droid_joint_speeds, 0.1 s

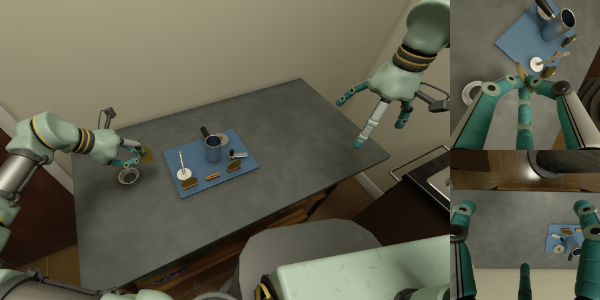R joints 116 43 -78 112 -113 139 126, 384 -198 334, -1 0 -100, 22 98 0, 142, tips 0 -82 147, 71 41 147, -71 41 147. L joints 86 76 -84 91 -80 79 -102, 504 383 158, 27 -59 -76, -6 -80 60, 0, tips 0 8 146, 5 -4 146, -5 -4 146. Torso joints 392. Base. Camera 63 215 697, 61 -13 -78, -17 -99 4

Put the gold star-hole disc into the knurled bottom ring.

[0.00, 0.00, 0.00, 0.00, 0.00, 0.00, 0.00, 0.00, 0.000, 0.000, 0.000, 0.000, 0.000, 0.000, 0.000, 0.000, 0.000, -0.50, -0.07, -0.01, -0.83, 0.73, 0.02, -0.32, 0.94, 0.000, 0.000, 0.000, 0.000, 0.000, 0.000, 0.000, 0.000, 0.000, 0.000, 0.000, 0.000, 0.00]
